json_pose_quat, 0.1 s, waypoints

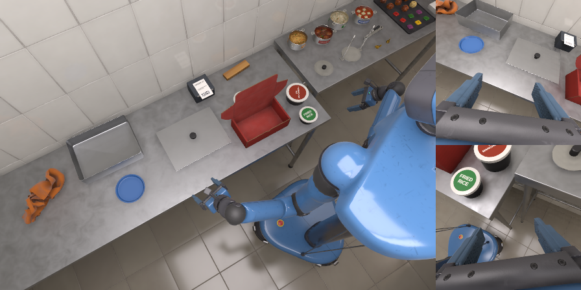R 320 -411 107, 49 31 -81, 51 -86 -2, 94. L 364 502 281, 76 8 -64, 11 -99 0, 94. Base. Camera 66 625 1496, 32 -22 -92, -60 -80 -2
{"right": {"position": [0.320, -0.411, 0.107], "rotation": [0.090, -0.919, -0.249, -0.292], "gripper": 0.094}, "left": {"position": [0.364, 0.502, 0.281], "rotation": [0.023, -0.905, -0.051, -0.422], "gripper": 0.094}, "base": [0.000, 0.000, 0.000]}

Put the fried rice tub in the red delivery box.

{"right": {"position": [0.320, -0.412, 0.107], "rotation": [0.091, -0.920, -0.249, -0.290]}, "left": {"rotation": [0.021, -0.904, -0.048, -0.424]}, "base": [-0.003, 0.003, -0.047]}
